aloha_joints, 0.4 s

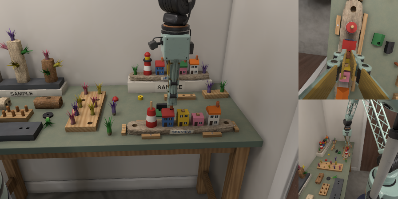R joints 10 36 116 1 28 -143, 700 -115 139, 0 1 -100, 73 68 0, 10. Torso joints 144. Base. Camera 55 -567 544, 67 58 -46, 66 -76 -1
[0.172, 0.629, 2.021, 0.012, 0.493, -2.504, 0.06, 0.144, 0.000, 0.000, 0.000]

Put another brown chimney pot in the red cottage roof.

[0.172, 0.649, 2.029, 0.013, 0.462, -2.505, 0.00, 0.144, 0.000, 0.000, 0.000]
